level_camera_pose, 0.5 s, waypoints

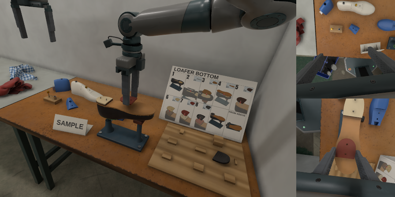R -43 301 541, 0 100 0, 38 0 93, 56. L -475 145 750, 0 100 0, 99 0 -16, 128. Base. Camera 521, 4 48 88, 100 -9 0
R489575385500600500538500593056 L381536438500600500599500484128 B500500500

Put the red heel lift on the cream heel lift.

R464578397500600501537499593050
